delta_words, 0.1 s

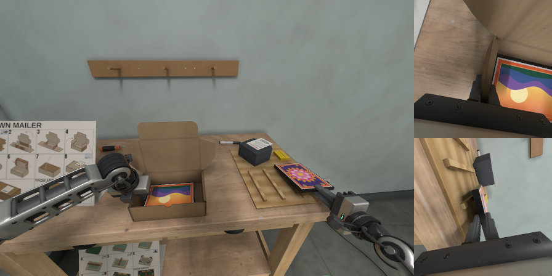R 392 398 357, -11 16 98, -2 -99 16, 12. L -238 429 355, -3 93 36, 100 0 9, 9. Base. Camera 1330, 0 47 88, 100 0 0

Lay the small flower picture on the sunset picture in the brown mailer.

R right 1 up 22 near 7 tipaway 0 close 12 L up 1 tipaway 0 close 4 B500500500
